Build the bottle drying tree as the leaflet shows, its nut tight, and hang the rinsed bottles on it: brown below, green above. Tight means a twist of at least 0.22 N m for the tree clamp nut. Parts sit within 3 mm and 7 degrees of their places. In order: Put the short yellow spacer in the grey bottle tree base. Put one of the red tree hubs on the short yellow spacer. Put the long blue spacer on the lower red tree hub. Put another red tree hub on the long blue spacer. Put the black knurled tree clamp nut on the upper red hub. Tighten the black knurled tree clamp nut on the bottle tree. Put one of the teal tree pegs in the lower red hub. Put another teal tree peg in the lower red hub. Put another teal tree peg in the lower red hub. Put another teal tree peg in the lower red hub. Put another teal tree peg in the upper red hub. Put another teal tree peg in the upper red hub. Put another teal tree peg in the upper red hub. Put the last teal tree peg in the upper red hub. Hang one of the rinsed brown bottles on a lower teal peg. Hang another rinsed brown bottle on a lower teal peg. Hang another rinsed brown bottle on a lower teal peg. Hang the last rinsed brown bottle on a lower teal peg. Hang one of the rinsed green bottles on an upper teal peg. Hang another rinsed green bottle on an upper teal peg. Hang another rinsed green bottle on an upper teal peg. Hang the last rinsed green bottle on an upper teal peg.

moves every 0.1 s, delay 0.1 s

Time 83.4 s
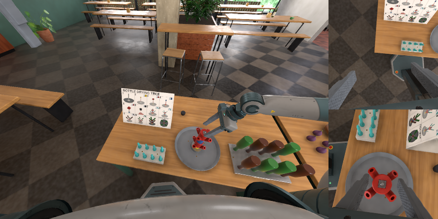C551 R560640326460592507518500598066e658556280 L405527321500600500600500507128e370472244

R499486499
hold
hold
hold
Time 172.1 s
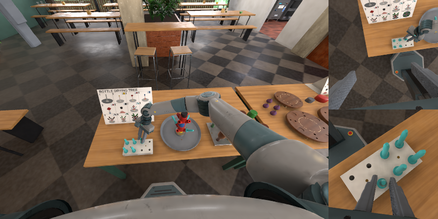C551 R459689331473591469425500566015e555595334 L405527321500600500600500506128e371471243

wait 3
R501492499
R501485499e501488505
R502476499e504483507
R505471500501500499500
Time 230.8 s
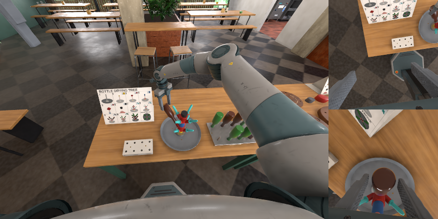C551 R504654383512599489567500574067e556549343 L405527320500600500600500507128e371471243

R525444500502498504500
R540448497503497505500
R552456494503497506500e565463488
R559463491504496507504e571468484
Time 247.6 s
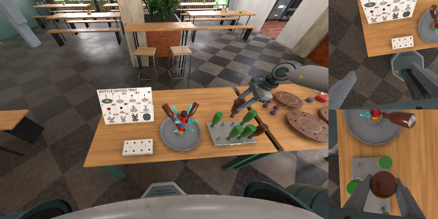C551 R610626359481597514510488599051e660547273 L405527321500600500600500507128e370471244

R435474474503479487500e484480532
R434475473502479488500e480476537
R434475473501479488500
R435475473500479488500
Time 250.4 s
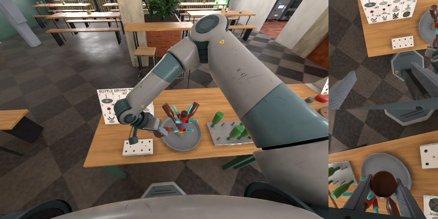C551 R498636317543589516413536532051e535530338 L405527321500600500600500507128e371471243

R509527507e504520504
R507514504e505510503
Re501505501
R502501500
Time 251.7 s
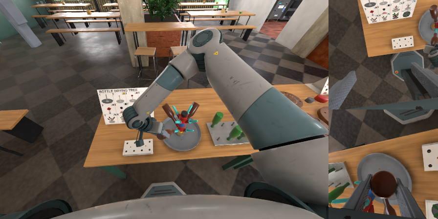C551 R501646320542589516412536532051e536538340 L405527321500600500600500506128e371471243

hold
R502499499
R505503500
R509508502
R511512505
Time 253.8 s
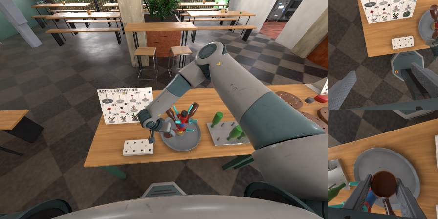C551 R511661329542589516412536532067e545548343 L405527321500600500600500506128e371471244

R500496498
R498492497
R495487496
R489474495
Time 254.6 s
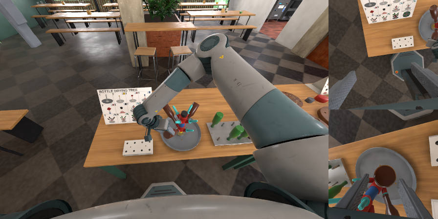C551 R506650327541590516412535532067e543541342 L405527321500600500600500507128e371471243

R541456498501511508500e566462499
R557463501500513510500e586468496
R565469503500514511500e597473490
R569475503500514511500e603479483
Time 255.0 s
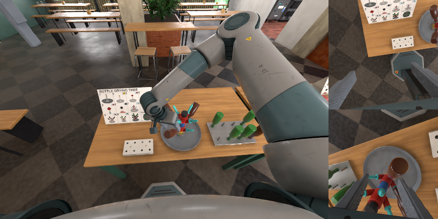C551 R516636327535593513413527541067e560528341 L405527321500600500600500506128e372471243

R569478504501514511504e606486475
R570481504501514511500e608491466
R571484505500514511500e609496456
R572488505500514511500e608501446
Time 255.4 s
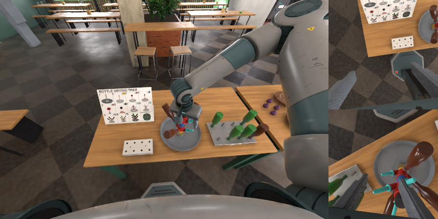C551 R537628328525596509418516554071e593522334 L405527321500600500600500507128e371471243

R573491505500514511500e602510438
R573495505500514511500e596516431
R573497506499514510500e589523426
R572501506499514510500e581536422
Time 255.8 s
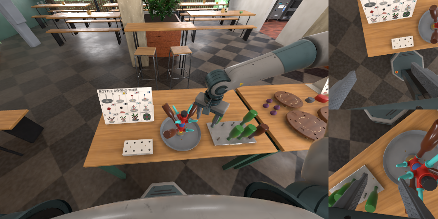C551 R560625330513599506426506567071e628523315 L405527321500600500600500507128e370471243

R572504506498514510500e571547421
R572507505498514510500e559549422
R573509505498514510500
R573511505498514509500
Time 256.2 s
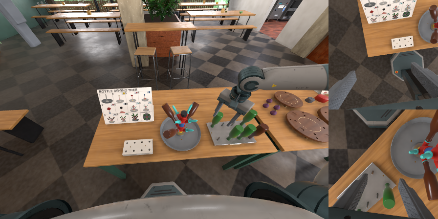C551 R582626333502600503436499577071e652536289 L405527321500600500600500507128e370471243

R571512506497515509500
R570514506497514509500
R570516506497514509500
R570518506497514509500
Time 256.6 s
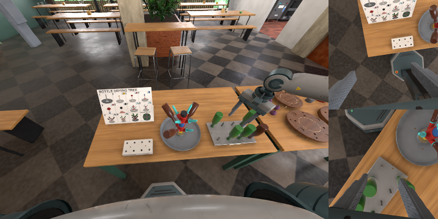C551 R605630335491600500450495586071e662547268 L405527321500600500600500507128e370471244

R570519506496514509500
R569521506496514509500
R568522506496514509500
R568523506496514508500
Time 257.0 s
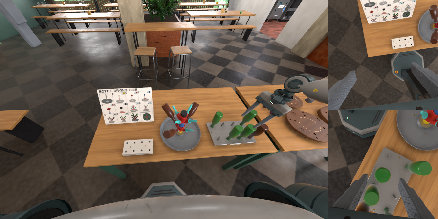C551 R628636337479598498464495593071e664551259 L405527321500600500600500507128e370471244

R567523506496513508500
R567524506496513508500
R565524506496513508500
R559522506496512507500
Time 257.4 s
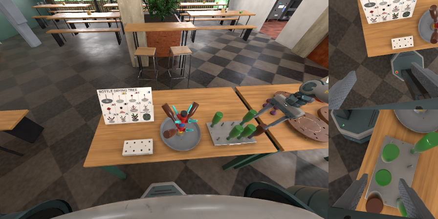C551 R650644339469595497479497598071e664553261 L405527321500600500600500507128e370471244

R551519505497510506500
R538514504498508504500
R526509502499505503500
R514504501
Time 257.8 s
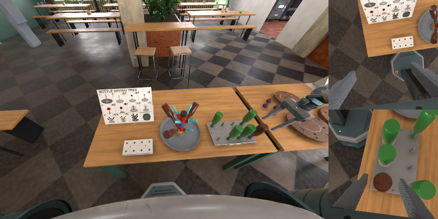C551 R667651341460592497491500600071e661556271 L405527321500600500600500506128e370471244

R506501500
hold
hold
hold
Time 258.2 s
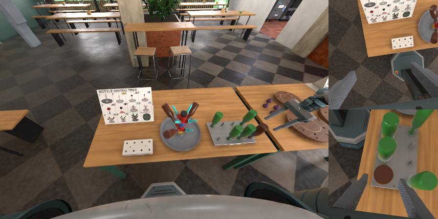C551 R671652341459591498493500600071e659557275 L405527321500600500600500507128e370471244

hold
hold
R498499499e499498505
R496498498
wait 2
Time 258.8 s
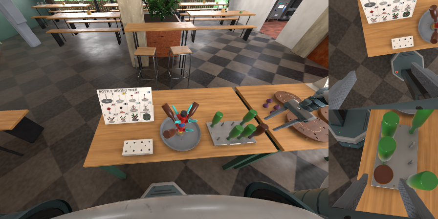C551 R671652341459591497493500600071e659556275 L405527321500600500600500507128e370471244

hold
hold
R499499499
R497503499
R495508499
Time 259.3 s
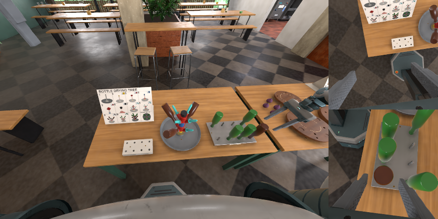C551 R670652341459591497493500600071e659556275 L405527321500600500600500507128e370471244

R491517499
R488525499
R486530498
R486530498
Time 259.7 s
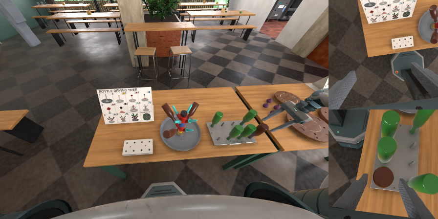C551 R669657341459591497493500600071e659557276 L405527321500600500600500507128e370471244

R488524498500501500500
R491516498
R495508499
R497503498
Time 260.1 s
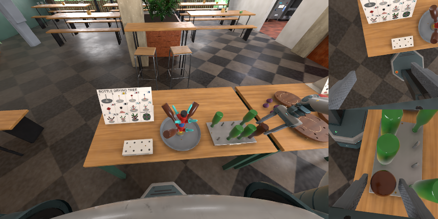C551 R665666341459591497494500600071e658561278 L405527321500600500600500507128e370471243

R498500499
hold
hold
R499498499500500500467
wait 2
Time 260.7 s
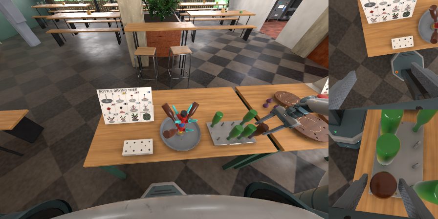C551 R664667341459591497494500600071e658561278 L405527321500600500600500507128e370471244

hold
hold
hold
hold
hold
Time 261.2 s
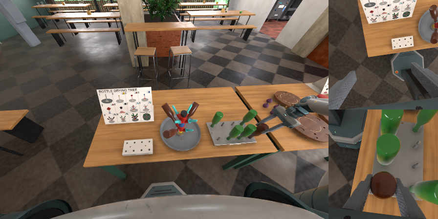C551 R664667341459591497494500600051e658561278 L405527321500600500600500507128e370471244

R499499499
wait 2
R499492499
R499484499
R499470499
R499458499
R499446499e508479482
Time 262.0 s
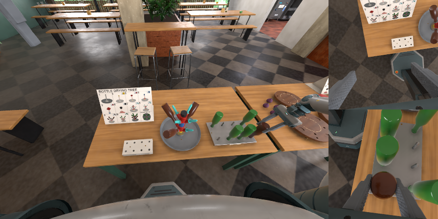C551 R664663341459591497494500600052e659559276 L405527321500600500600500507128e370471243

R499439499
R499433499
R499429498
R498426498
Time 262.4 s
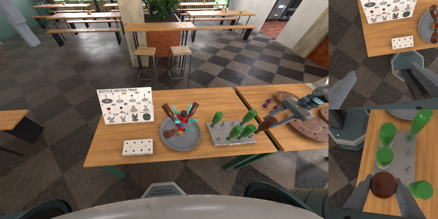C551 R664646341459591498494500600052e662553269 L405527321500600500600500506128e370471244

R496425498500499500500
R488427496502495501500
R477430494505491502500
R461440491509485503500
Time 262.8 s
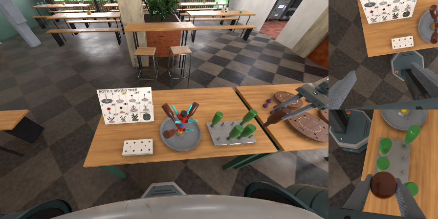C551 R663623341459591498493499600052e663550262 L405527321500600500600500507128e370471244

R448450488512480504500
R437463485514476505500
R430474484515474506500
R427488484516473506500
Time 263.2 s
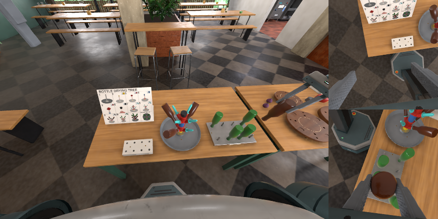C551 R650606338457590500475488596052e665550254 L405527321500600500600500507128e370471244

R426500484517473506500
R427512484517473506500
R428521484517474505500
R430529484517475505500
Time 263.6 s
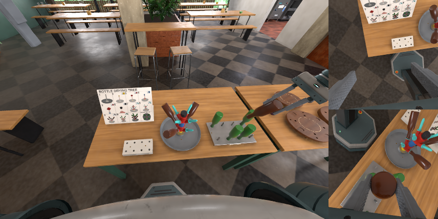C551 R627604334452588503449470581052e666552247 L405527321500600500600500507128e370471244

R432534484517476505500e500508495 Le500500502
R435538485517477505500
R436540486517477504500
R437543485516478504500
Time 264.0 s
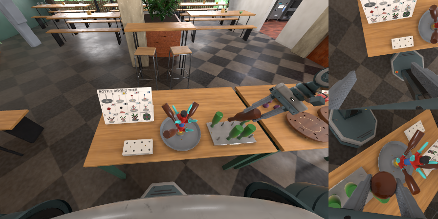C551 R606615330447585505432454557052e666555245 L405527321500600500600500506128e370471244

R439545485516478504500
R441546485515479504500
R444547486515480503500
R450543487514483503500
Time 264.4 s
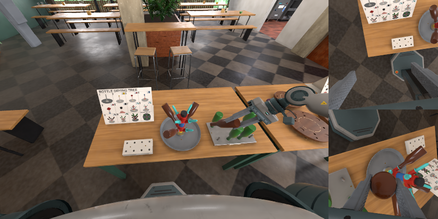C551 R587629326443582507423444530052e666554249 L405527321500600500600500506128e370471244

R457538489512485503500
R468529491509489502500
R478520493506492502500
R487511495
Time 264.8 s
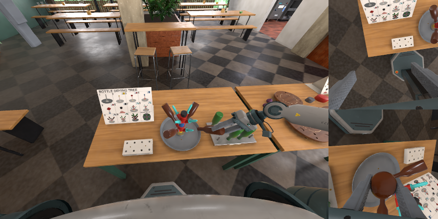C551 R573642323440579507421439509052e665554259 L405527321500600500600500506128e370471244

hold
hold
hold
hold
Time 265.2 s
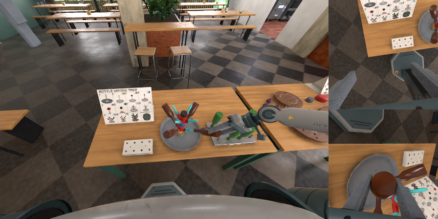C551 R570645322439579507421438504052e664554262 L405527321500600500600500506128e370471244

hold
hold
R500499499
R500500499
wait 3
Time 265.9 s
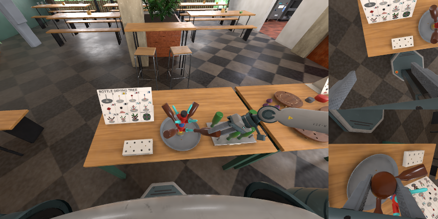C551 R570645322439579507422438504052e664554262 L405527321500600500600500507128e370471244

R497503503e498503506
R494507506
R492511508
R490513510
R487517511
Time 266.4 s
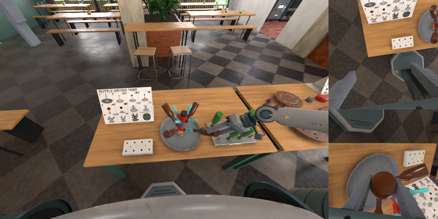C551 R568647324438579507422438504052e663555265 L405527321500600500600500507128e370471244

R484521513e488510531
R482524514e486513534
R482525514e485515533
R484521512
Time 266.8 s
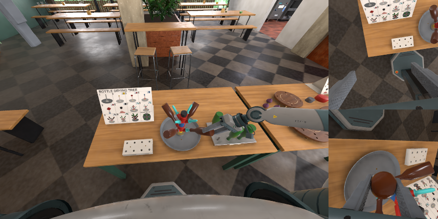C551 R564654328438579507422438504052e660558274 L405527321500600500600500506128e370471244

R488515509
hold
R497503502
hold
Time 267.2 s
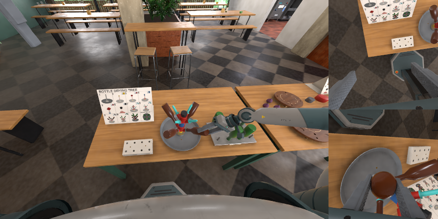C551 R560660331438579507422438504052e657560281 L405527321500600500600500506128e370471243

hold
hold
R499501500500500499516
R499500500
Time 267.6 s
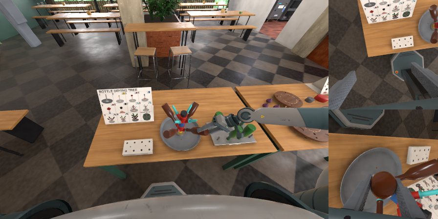C551 R560660332438578507422438504052e656561282 L405527321500600500600500507128e370472244

hold
R501497498
R504494497
R508489497
